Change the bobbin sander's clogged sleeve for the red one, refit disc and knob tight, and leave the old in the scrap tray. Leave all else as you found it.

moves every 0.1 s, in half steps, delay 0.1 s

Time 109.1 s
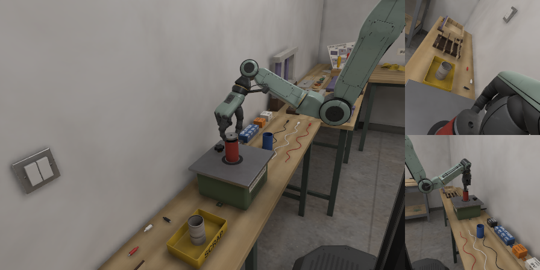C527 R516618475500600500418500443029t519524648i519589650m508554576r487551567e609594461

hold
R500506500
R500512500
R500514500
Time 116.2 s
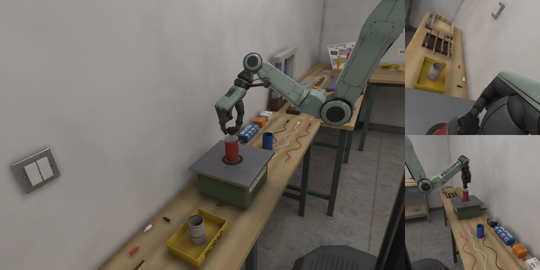C527 R516612476500600500412500452021t519529648i520582650m508554576r486552567e609594461

R496512498
R496512498
R499510499500506500500
R501506499500534500500
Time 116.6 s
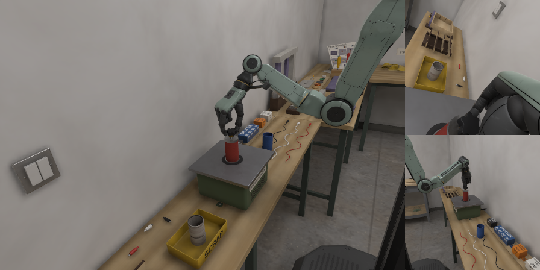C527 R516614475500600500412500452021t519529648i520582650m508554576r486552567e609594460

R501502499500564500500
R501502499501576501500
R501502499501576501500
R500502500500574500500
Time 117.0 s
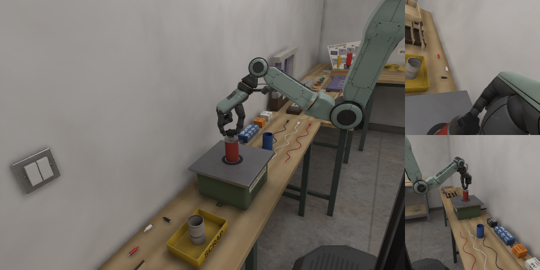C527 R516615475500600500401500490021t518529648i520582650m508554576r486552567e616596455

R500502500500572500500
R500500500501562499500
R501494499503534500500
R500490500
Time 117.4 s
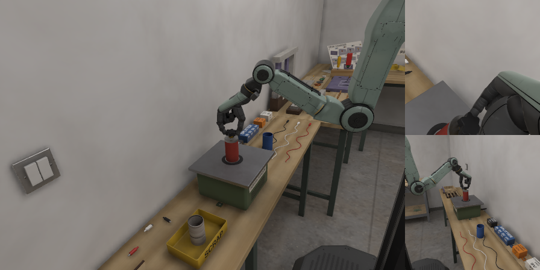C527 R516615475500600500409500540021t518529648i520582650m508554576r486552567e620597451

R500490500500502500500t505525493
hold
hold
R506494495t502517496i502483496
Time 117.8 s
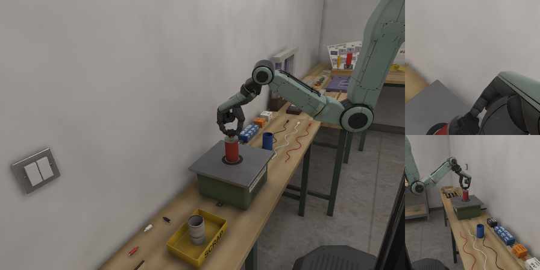C527 R516614475500600500411500545021t519529648i520582650m508554576r486552567e620597451

R513498491t500504499i500496499
R520498490t500499500i500499500
R526500487t500497500i500498499
R529504487i501495499
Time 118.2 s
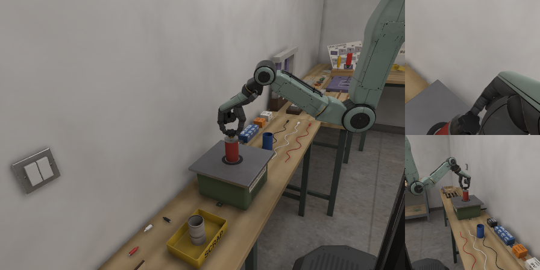C527 R517614475499600500411499545022t519531648i519589651m508554576r486552567e622597451

R530506489t500497500i501492499
R532506490499498499500t500495500i501489499
R536506492t500493501i501487499m500499505r500498504
R538508497499496496500t501490501i502485499m500498509r500497508
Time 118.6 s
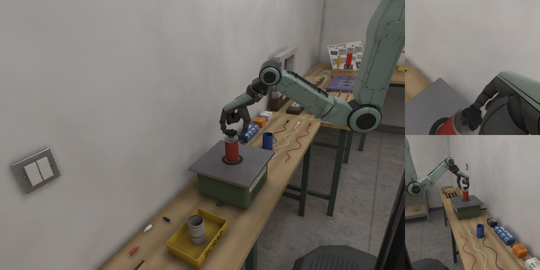C527 R521614473498600500410498544034t519526648i518604651m508554576r486552567e626598450

R538506500499496496500t501489500i503483499m500498509r500497508
R537506502500494497500t500489500i503481500m500500507r500499507
R535504500500492497500t500489500i504481501m500500505r500499505
R533504497500490497500t500489500i505484502
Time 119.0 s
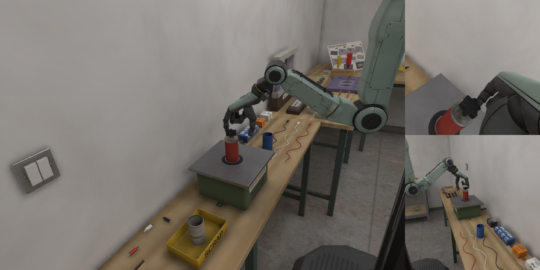C527 R526615475499600501409499542049t520514649i516613648m508552586r486549576e631598449

R527504491499488499500t500489500i505488503
R522504485499488499500t500492500i505492503m500500501
R518506481500486497500t500495500i506496502
R512506478500486497500i506501501
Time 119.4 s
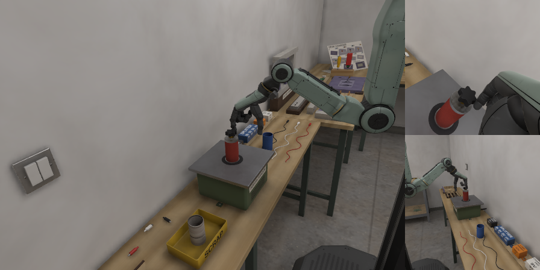C527 R532614476499600500408498538058t519501649i517603651m508552589r486548579e635598448

R507506478497486497500i505506500
R502506476497486497500i504509500
R498506477500488497500i503512499
R494504479500488497500i502514499
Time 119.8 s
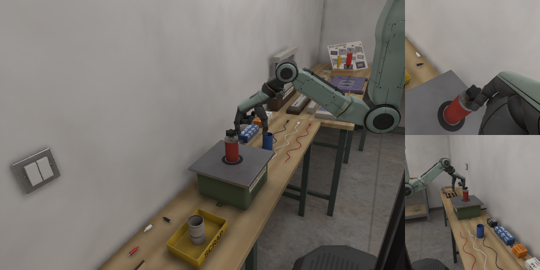C527 R534615472499600500405499530058t519499649i522600652m508552589r486548579e638598447

R490504480499490499500i500516498
R486504485499490499500i500516498
R483502491500490500500i499516497
R482502498500490500500i499515497
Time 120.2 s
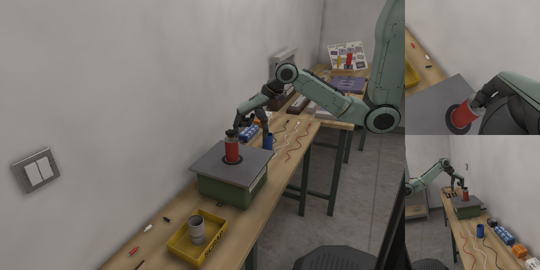C527 R533615467500600500403500523062t519499649i523607652m508552589r486548579e638598447

R481502506500492500500i499513497
R484502512500492500500i498509498
R486502518500492500500i497506498
R489502524499494499500i495502499
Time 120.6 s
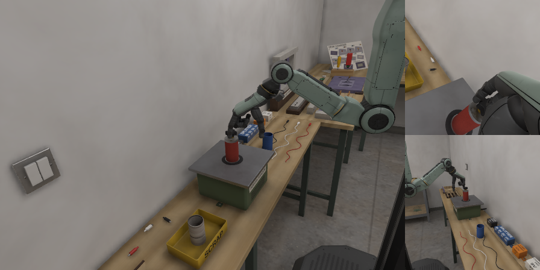C527 R529615467499600500401499516068t519499649i524620649m508552589r486548579e634598448

R490500528499494499500i494499499
R494500532500494500500i495496500
R501502534500494500500i495492501
R508502533500494500500i494489502
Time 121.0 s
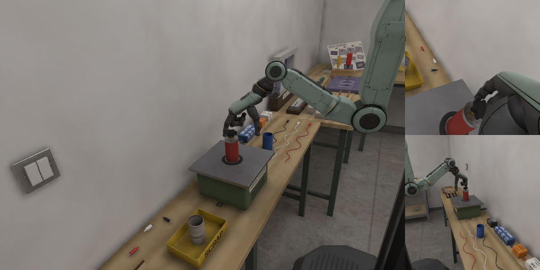C527 R526615472500600500400500509071t519499649i522625648m508552589r486548579e629598450

R514500530500494500500i495486502
R519500526500494500500i497483503
R520502519500492500500i500482503
R522502509501492499500i502484503
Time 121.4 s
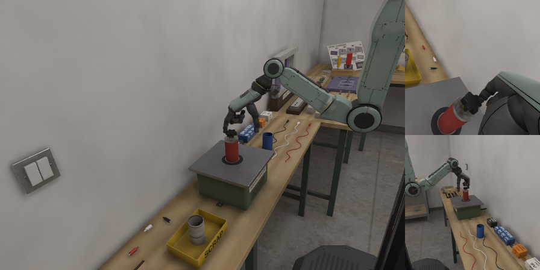C527 R527615479500600500400500504069t519499649i515621647m508552589r486548579e628598451

R525504501501490499500i502485503
R524504494499490499500i503487503
R522504485499488499500i503489502
R518504478500488497500i503495501
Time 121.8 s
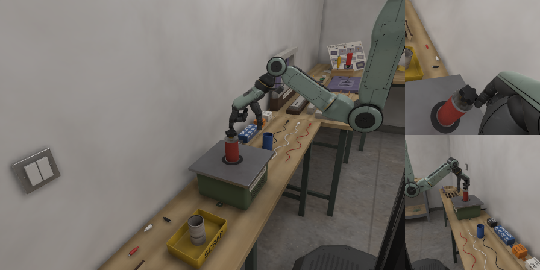C527 R531615481499600500400499499062t519499649i517608650m508552589r486548579e629598451

R514506477500488497500i503501500
R508506476499488499500i503506500
R504504478499488499500i503509500
R500504479500488497500i503512499
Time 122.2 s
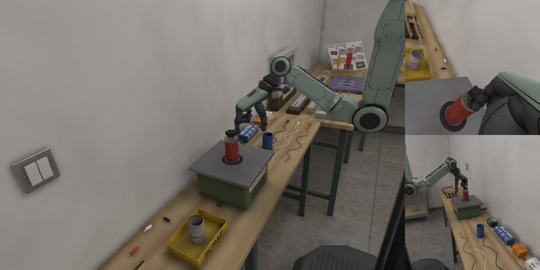C527 R535615477499600500400499492058t519499649i519600651m508552589r486548579e632598449

R495504480500490497500i502513499
R491504484499492499500i501513498
R488502490500492500500i500514498
R486502497500492500500i499514498
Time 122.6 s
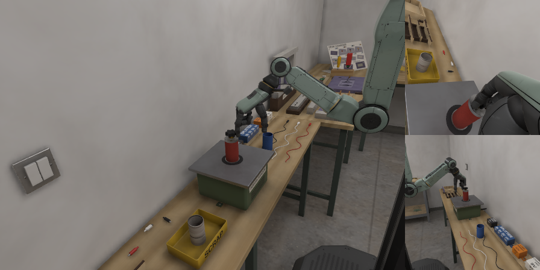C527 R534615473500600500401500485061t519499649i522606651m508552589r486548579e632598449

R487502501i498512498
Ri497510498
R497500503500500500500i497508497
Ri496507497
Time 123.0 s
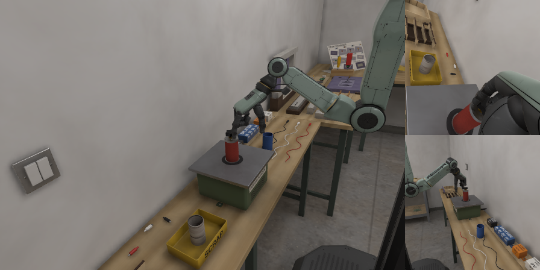C527 R532616472500600500402500481066t519499649i523615651m508552589r486548579e630598450

Ri496505498
Ri495504498
R496500504i494503499
R491500505500500500500i494502499
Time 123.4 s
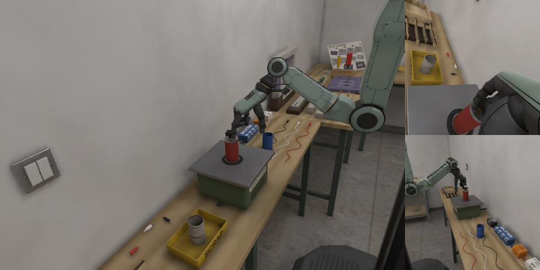C527 R532616472500600500402500480067t519499649i522617649m508552589r486548579e630598450

R487500509500498500500i494502499
R484500515500496500500i494502498
R479502522500496500500
R479502530501496501500i493502498
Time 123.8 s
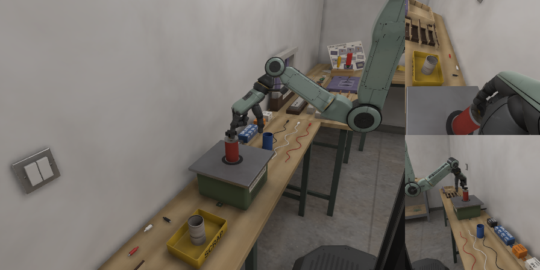C527 R531616472501600500403500476066t519499649i521614650m508552589r486548579e627598452

R483500537501496501500
R488500541500496500500i492494501
R495500539500496500500i494489503
R504500534499496501500i498486504
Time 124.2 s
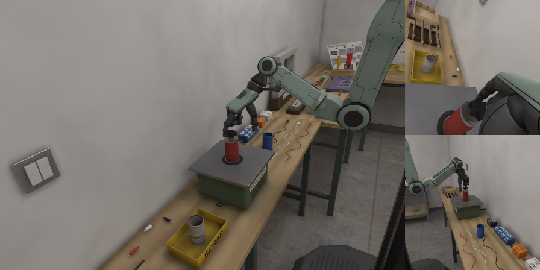C527 R526616478500600500405500470071t519499649i516625646m508552589r486548579e621597455

R510502526500494500500i500484504
R513504520500492500500i501484503
R518504514499490499500i501483503
R524504508500490497500i502484502
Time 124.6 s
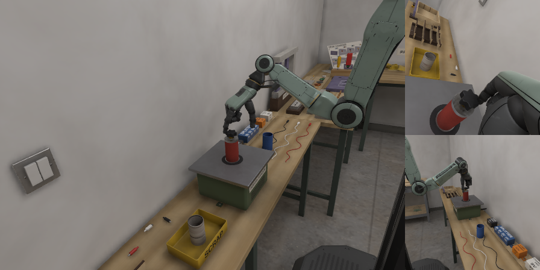C527 R526615485499600500406499466068t519499649i515619649m508552589r486548579e618596458

R526504498500490497500i502486502
R526504490500488497500i502492501
R522504485500488497500i502498500
R519504482500488500500i503503500
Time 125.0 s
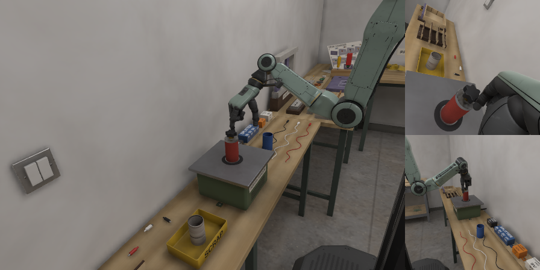C527 R530615486499600500408499461059t519499649i517602651m508552589r486548579e619596458

R514504479499488499500i503507499
R509504478500488497500i503510499
R504504478500488497500i502512499
R497504479499490499500i501514499
